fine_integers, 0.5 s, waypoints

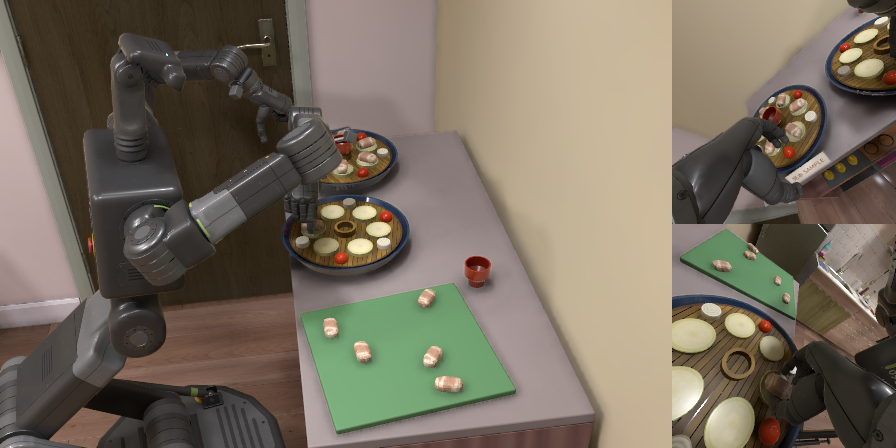R 391 -12 61, 0 0 -100, -40 -92 0, 23, tips 15 20 124, 15 74 125, 6 43 74, -10 40 66, -21 39 60. L 401 296 118, -1 0 -100, -97 26 0, 62, tips 15 -8 124, 24 -85 126, 6 -86 126, -10 -40 66, -22 -39 60. Base. Camera 54 -1394 1063, 22 78 -58, 95 -31 -5
39130,-1212,6105,30732,-6434,22,2342,1473,1996,12406,1530,7353,12504,581,4322,7404,-982,4039,6609,-2134,3904,5992,40143,29589,11766,19106,-24864,-14,6217,1522,-809,12439,2408,-8498,12553,630,-8554,12555,-972,-4003,6571,-2156,-3880,5952,0,0,0

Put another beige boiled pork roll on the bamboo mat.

41778,-6098,9680,31211,-3291,-9,2334,1491,2045,12439,1517,7348,12499,570,4328,7422,-984,4042,6616,-2058,3895,5967,40146,29599,11766,19115,-24875,-19,6238,1538,-733,12436,2405,-8517,12553,626,-8573,12558,-973,-4006,6581,-2109,-3913,5963,1,3,1
